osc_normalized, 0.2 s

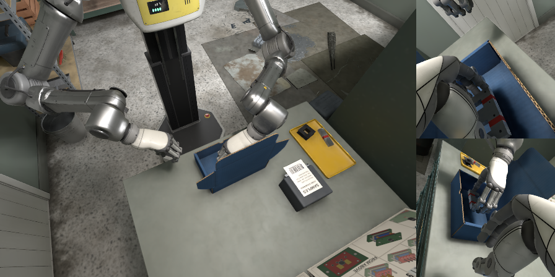R 519 -206 132, 11 10 -99, 46 87 14, 24, tips 15 30 134, 25 70 135, 7 71 135, -11 71 131. L 590 13 52, 0 0 -100, 0 100 0, 79, tips 11 -4 134, 25 -98 136, 6 -99 135, -11 -99 131. Base. Camera 876 -201 766, -47 19 -86, 43 90 -3

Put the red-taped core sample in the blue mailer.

[0.000, 0.000, 0.000, 0.000, 0.000, 0.000, 0.54, 0.000, 0.000, 0.000, 0.000, 0.000, 0.000, 0.000, 0.000, 0.000, 0.000, 0.000, 0.000, 0.011, 0.004, -0.111, 0.000, 0.000, 0.000, -0.23, 0.000, 0.000, 0.000, 0.000, 0.000, 0.000, 0.000, 0.000, 0.000, 0.000, 0.000, 0.000, 0.000, 0.000, 0.000]
